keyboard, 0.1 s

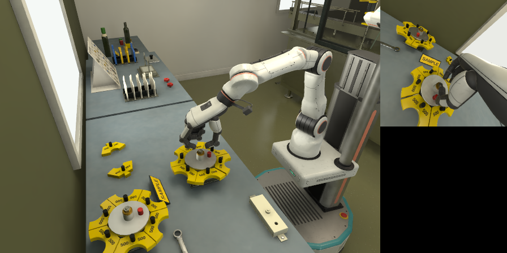R 22 571 729, -6 100 -1, -99 -6 -12, 15, tips 24 41 155, 25 92 157, 9 62 105, -14 57 94, -30 56 85. Camera 700, -1 55 84, 100 3 0

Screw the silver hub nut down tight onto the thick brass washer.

> f3 s1 x3
